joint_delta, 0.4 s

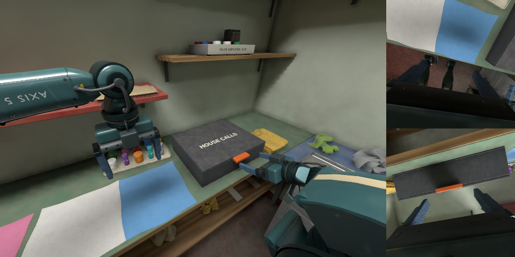R joints 93 136 -120 135 27 -7 43, 317 -466 120, 92 -3 -39, 3 100 0, 107. L joints 110 2 -91 82 -70 92 -100, 411 -70 239, 0 0 -100, 0 -100 0, 110. Torso joints 367. Base. Head -33 30. Camera 105 -49 497, 73 -47 -50, -55 -84 0

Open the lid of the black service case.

R694553333425420581444500 E500501
